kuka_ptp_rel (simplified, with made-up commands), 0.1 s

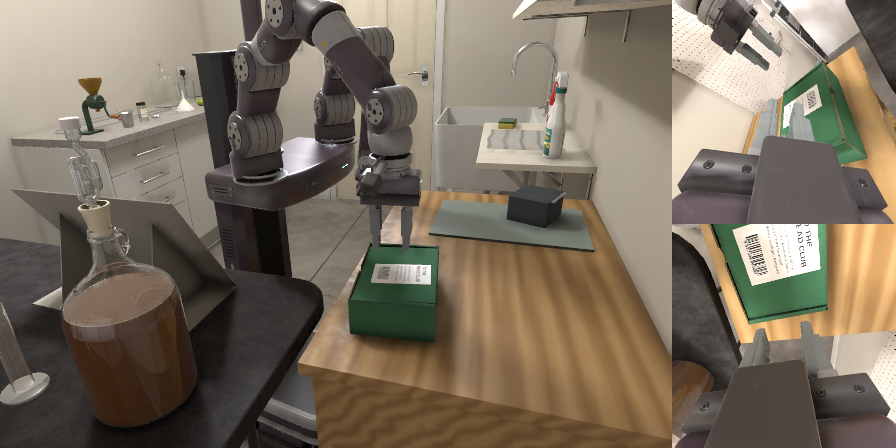R joints 21 24 19 88 0 49 -125, 459 -343 188, 0 0 -100, 97 25 0, 40. L joints -38 33 35 123 -24 -91 -63, 346 -149 183, 46 -88 -14, -52 -13 -84, 18. Torso joints 683. Base. Camera 720 -980 519, -46 79 -40, 88 48 -5

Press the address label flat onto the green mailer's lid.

; hold
